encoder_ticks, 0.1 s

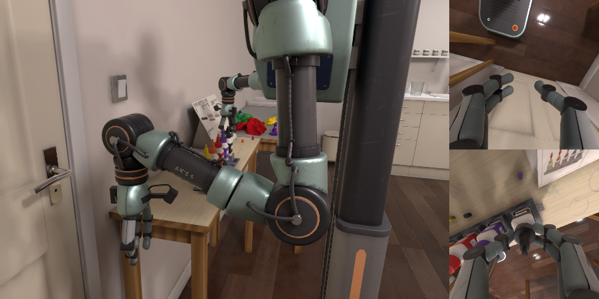R joints 19 57 43 53 -81 73, 382 -722 140, 0 0 -100, -37 -93 0, 26, tips 0 -23 145, 12 20 146, -12 21 147. L joints -14 6 126 6 -112 -74, 328 252 135, 0 0 -100, -22 98 0, 34, tips 0 26 145, 12 -25 146, -12 -25 146. Torso joints 846. Base. Camera 29 759 513, 23 -93 -28, -97 -24 2
2266,2701,2532,2656,1125,2876,26,0,-23,145,12,20,146,-12,21,147,1894,2115,3481,2119,770,1210,34,0,26,145,12,-25,146,-12,-25,146,846,0,0,2048

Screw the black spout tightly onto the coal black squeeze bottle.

2267,2700,2531,2656,1124,2875,30,0,-25,145,12,23,146,-12,23,147,1894,2114,3481,2118,769,1210,34,0,26,145,12,-25,146,-12,-26,146,846,0,0,2048
